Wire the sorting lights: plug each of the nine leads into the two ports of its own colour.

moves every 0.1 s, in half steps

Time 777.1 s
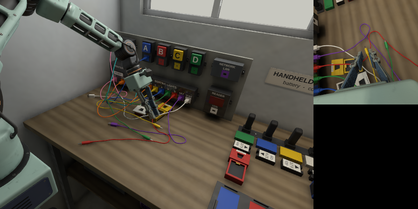C531 R506611414546585473449500414023e410506392

R534520481505478511500
R536524480506474513500
R531528483505480509500
R520532490503490505500
R510530497
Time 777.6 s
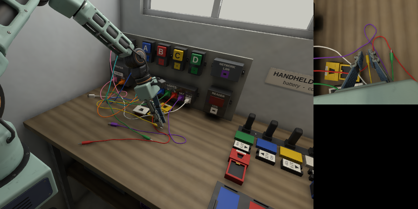C531 R515618409542589484465500406019e424500390

R502524499
R494514502
R486506504
R481500507
R479500508
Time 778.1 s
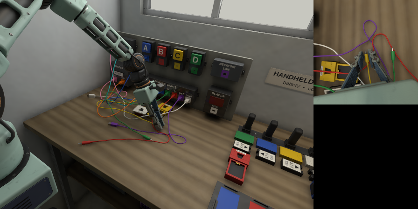C531 R513622410542589485465500406019e423502391

R481502507
R483502505e480506503
R486504504e486506502
hold
hold
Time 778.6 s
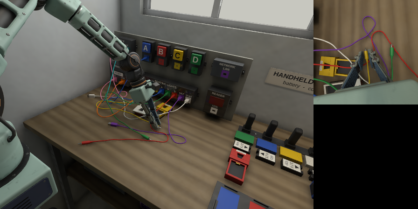C531 R509622411543589485465500406019e419503392

hold
R498504501500500500481
hold
hold
hold
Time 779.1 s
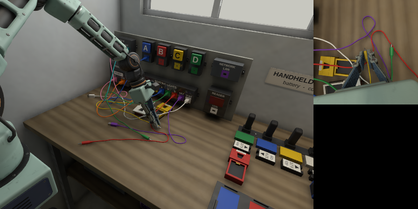C531 R509622411543589484465500406012e419503392

hold
hold
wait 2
R500494500
R501484498
R506466490500494500500
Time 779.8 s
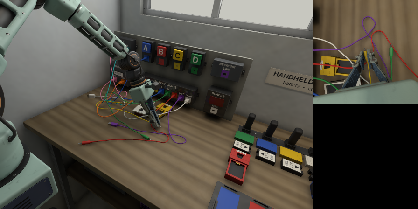C531 R509620411543589485465500406011e419502391

R508452483499484498500
R512438474499470496500
R516428469498454494500
R518422474498438494500
R517422487498428492500
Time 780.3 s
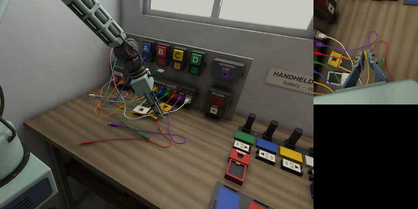C531 R512603405549587501500501400011e421481377

R511422511500422492500
R505428534502426493500
R503436541502436493500
R502448539503450495500
R500456537503456497500
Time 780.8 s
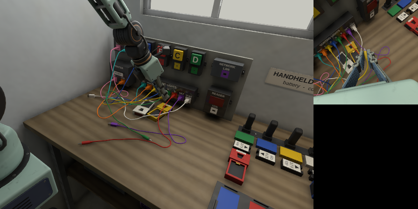C531 R514585412544584532559499419011e437463350

R501458541503458497500e560484436
R506452552505456497500e558492445
R506454562506460498500e556502460
R511460572504470499500e544510488
R516470576502484499500e530516519
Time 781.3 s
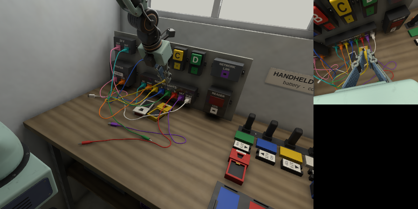C531 R516573427532581549584500446011e451462339

R517478580502494499500e519522538
R519484578502498499500e510524547
R521490569e510526547
R521494563e514526544
R519500549e514524536
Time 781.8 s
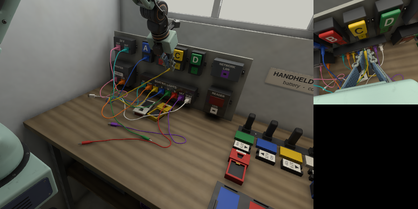C531 R521569447530581550586500448011e455468351

R518504535e511520526
R513504524e509516518
R508502514e505508509
Re503504503
hold
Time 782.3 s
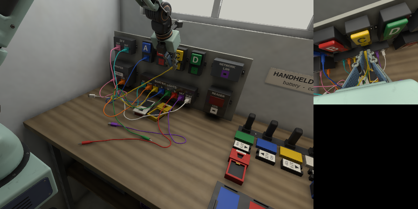C531 R524570453530581550586500448011e457472355

hold
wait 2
R502500501
R505500505
R508502508
R508502508
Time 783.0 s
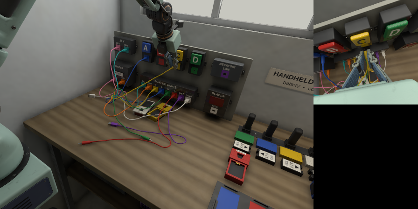C531 R525570454530581550586500448011e458473356

R508500508
R506498509
R505500509
R505500509
R506500509
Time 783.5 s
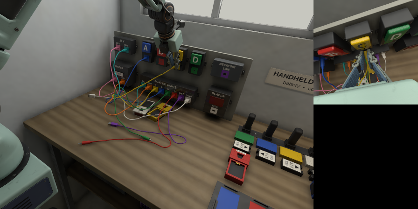C531 R527570456530581550586500448011e459474358

R506500509
R505500509
R505500509
hold
R500500500
